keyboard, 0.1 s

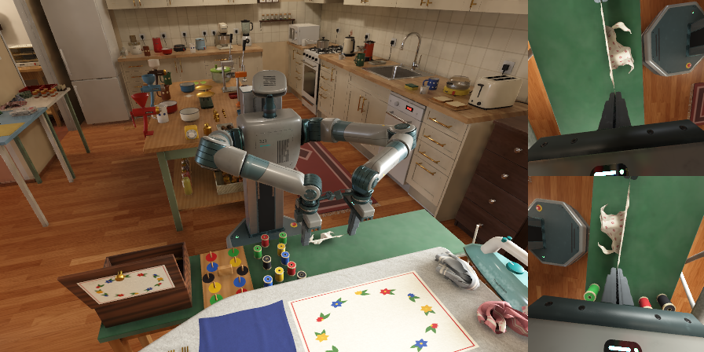R 132 791 778, -1 100 6, 25 6 -97, 2. L 319 793 828, -2 100 7, -27 -7 96, 2. Base. Camera 1633, -2 54 84, 100 3 0

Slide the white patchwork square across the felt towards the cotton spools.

R> d1 f5 s5 k1 x2 L> d2 f6 s6 k1 x1
